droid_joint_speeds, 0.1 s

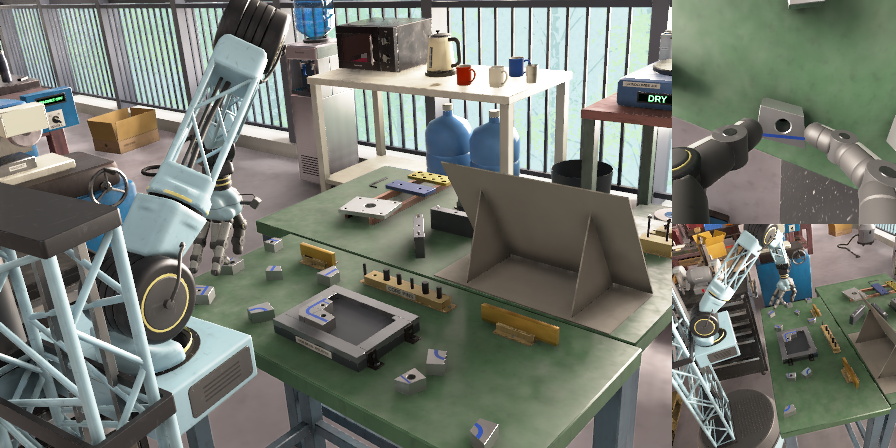R joints 1 44 46 108 -43 47 -126, 594 344 57, 0 0 -100, -97 -24 -1, 37, tips 0 -31 176, 30 125 157, 0 29 178, -30 124 157. Torso joints 492. Camera -524 -843 767, 74 56 -38, 57 -82 -9

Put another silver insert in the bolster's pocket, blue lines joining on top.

[-0.02, 0.03, -0.03, 0.01, -0.03, -0.04, 0.03, 0.82, 0.000, 0.015, 0.000, 0.000, 0.000, 0.000, 0.000, -0.015, 0.000, 0.000, 0.000, 0.000, 0.000]
